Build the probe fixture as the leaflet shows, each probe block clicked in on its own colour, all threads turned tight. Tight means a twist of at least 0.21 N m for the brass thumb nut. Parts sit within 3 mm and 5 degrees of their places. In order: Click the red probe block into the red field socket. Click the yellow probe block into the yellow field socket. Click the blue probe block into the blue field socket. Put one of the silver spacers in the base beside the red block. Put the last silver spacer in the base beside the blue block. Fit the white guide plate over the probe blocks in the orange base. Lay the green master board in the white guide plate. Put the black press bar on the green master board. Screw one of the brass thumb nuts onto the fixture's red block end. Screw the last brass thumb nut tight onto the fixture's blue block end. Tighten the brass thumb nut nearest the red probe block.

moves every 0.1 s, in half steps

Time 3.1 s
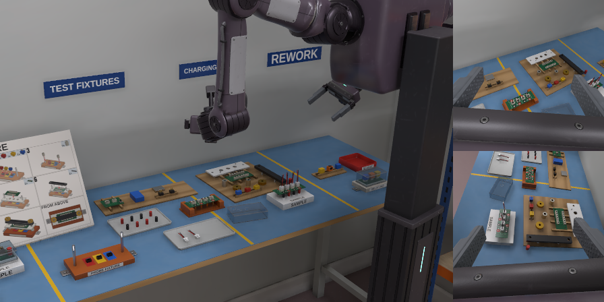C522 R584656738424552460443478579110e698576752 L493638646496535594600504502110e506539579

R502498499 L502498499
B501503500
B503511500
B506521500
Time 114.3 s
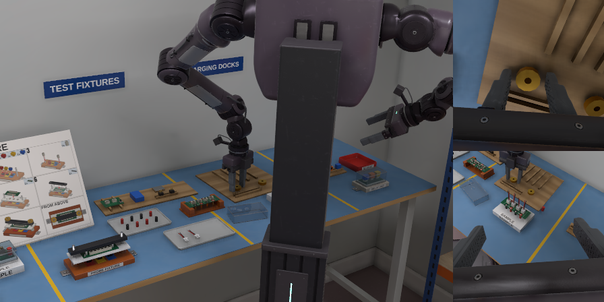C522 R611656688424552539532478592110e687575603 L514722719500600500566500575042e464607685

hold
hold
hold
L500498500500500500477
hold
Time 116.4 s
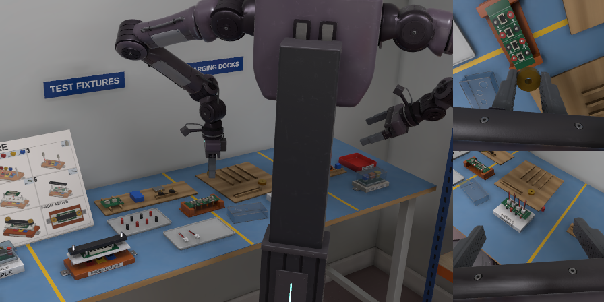C522 R610656688424552539532478592110e687575603 L491698692500600500488500599027e438584667

L430500420500444500500
L429500418499444498500
L429500418499444498500
L430500420500442500500
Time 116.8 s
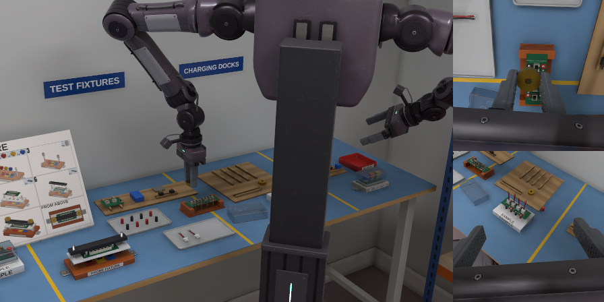C522 R610656688424552539532478592110e687576603 L475698674500600500446500584027e433569660

L430500420500442500500
L430500420500444500500
L430500420500444500500
L430500420500444500500
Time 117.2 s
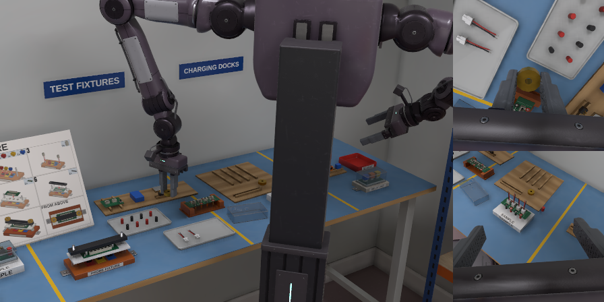C522 R610656688424552539532478592110e687576603 L460699657500600499415501553027e432559658

L429500418502442499500
L431500418502442499500
L432500419500444500500
L430500420501444502500
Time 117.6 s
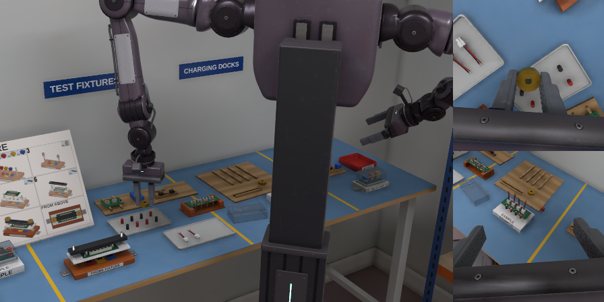C522 R610656688424552539532478592110e687576603 L444699639500600500401500511027e432557658

L430502420501442502500
L432502419500442500500
L432500419500444500500
L431500418500444500500
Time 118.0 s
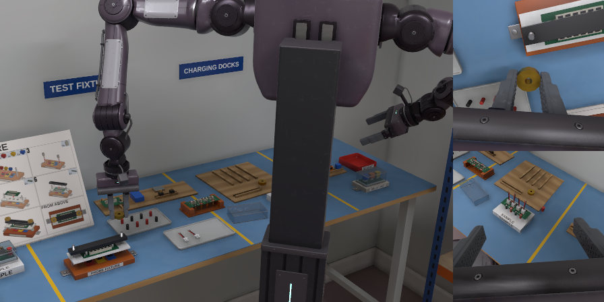C522 R610656688424552539532478592110e687576603 L428699621500600500405500468027e431562656

L431500418500444500500
L429500418500444500500
L430500420501452502500
L432500419501464502500e507566467
